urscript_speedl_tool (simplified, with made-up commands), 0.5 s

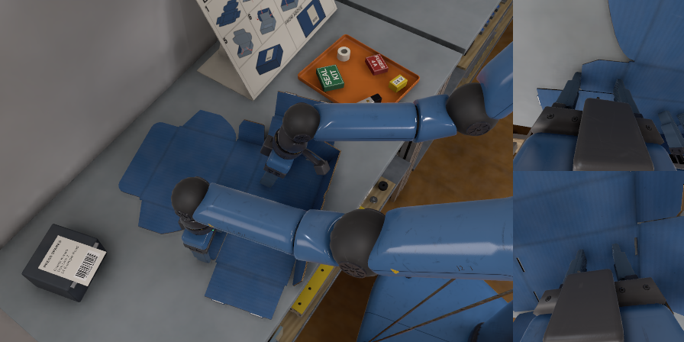R -5 1000 627, -28 95 10, 34 0 94, 50. L -140 1003 451, 2 100 6, 34 -7 94, 62. Base. Camera 1818, -3 85 53, 100 4 0

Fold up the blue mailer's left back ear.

right: speedl(in_tool([0.000, 0.000, 0.000, 0.00, 0.00, 0.00]), a=5)
right: rq_move(120)
left: speedl(in_tool([0.000, 0.008, -0.047, -0.01, 0.00, 0.00]), a=5)
left: rq_move(91)
set_base([0.000, 0.000, 0.000])
